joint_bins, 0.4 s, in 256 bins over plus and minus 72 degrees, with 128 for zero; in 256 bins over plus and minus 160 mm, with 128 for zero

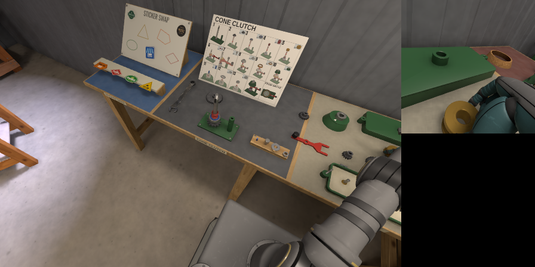R joints 16 66 -26 54 41 23 19, 667 -303 835, 37 21 -90, 49 -87 0, 24, tips 12 13 105, 12 63 105, 6 37 60. Torso joints 500. Base. Camera 1 194 1460, 48 28 -83, 50 -87 0

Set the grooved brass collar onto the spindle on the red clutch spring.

127 125 127 130 127 129 128 31 128 129 128 128 126 128 128 128 125 128 128 128 128
